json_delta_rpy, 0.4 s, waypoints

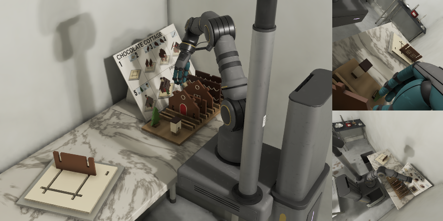R 409 -176 176, 0 1 -100, -2 100 1, 16, tips 12 25 105, 17 53 106, 3 54 106. Base. Camera -429 988 946, 53 -66 -53, -79 -61 -3

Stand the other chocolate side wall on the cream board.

{"arm": {"position": {"x": -9.2, "y": -49.8, "z": -15.0}, "rotation": {"roll": -0.3, "pitch": 0.0, "yaw": -1.2}, "thumb": {"thumb_x": 0.1, "thumb_y": -0.1, "thumb_z": 0.0}, "index": {"index_x": 0.0, "index_y": -0.1, "index_z": 0.0}, "middle": {"middle_x": 0.0, "middle_y": 0.5, "middle_z": 0.0}}, "base": {"forward": 0.1, "left": 0.1, "turn_left": 0.0}}
